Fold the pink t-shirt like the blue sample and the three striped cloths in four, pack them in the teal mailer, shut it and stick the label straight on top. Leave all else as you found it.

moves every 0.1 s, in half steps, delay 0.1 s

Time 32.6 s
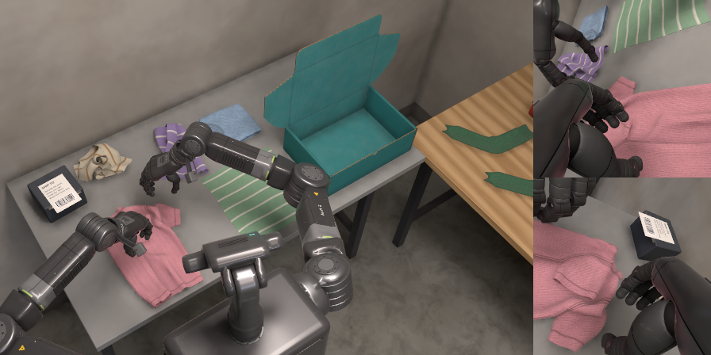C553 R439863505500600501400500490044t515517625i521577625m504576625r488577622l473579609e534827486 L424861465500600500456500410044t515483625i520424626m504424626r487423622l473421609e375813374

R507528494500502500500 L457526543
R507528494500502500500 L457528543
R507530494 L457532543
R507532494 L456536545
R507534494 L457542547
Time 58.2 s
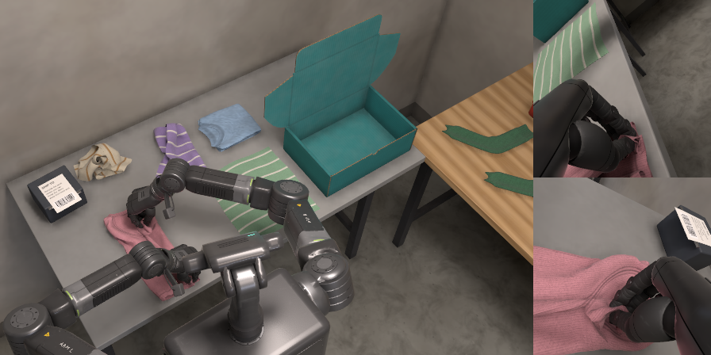C553 R424884494500600501400500491001t516543623i521559626m504559625r487558623l471559611e523836481 L460886452500600500423500436000t515459622i522445626m505445625r487442622l470441610e384826386

Rt499471501i499519499m500519500r500518499l501514499 Lt500524502i499479498m499480500r501486499
R501498498t499483501i500510500m500508500l501508499 Li500489499m500490500r501493499l501492499
Rt500495500l501506499 Lt500504500i500496500r500497499l501496499
Rt500501500i500499500m500499500
Ri500499500 Ll501499500
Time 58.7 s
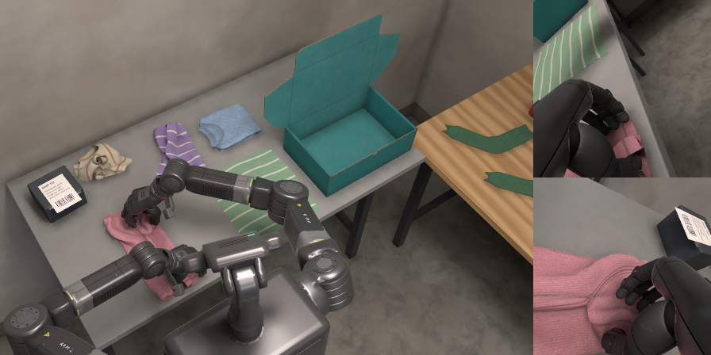C553 R424884494500600501400500491044t515517625i521576625m504576625r487576622l472576609e523836481 L460886452500600500423500436040t515481624i521426625m504427625r487427622l472425609e384826386

hold
hold
R501492498 L501492498t500496500i500502500r500505500l500505500
R501484498 L501484498t500492499i500504499m500502500
R499470497 L501472498t501489498i500506499m500503499l500504500
R499460497 L499462497t500503500i500498500m500500501r500496500l500496500
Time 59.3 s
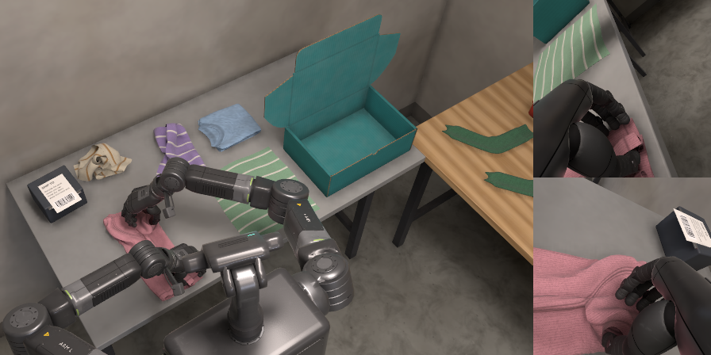C553 R424881494500600501400500491042t515518624i521575625m504576625r487576622l472578609e523836481 L460883452500600501423500436027t516472623i521431625m504429625r487431622l472429609e383825386

R499446497 L497450497m500499501
R503438497 L495442496t499507502i500496501
R509436495 L488440493500496500500t500503501
R515436495500502500500 L480440490500490500500
R526436495 L469442487500484500500
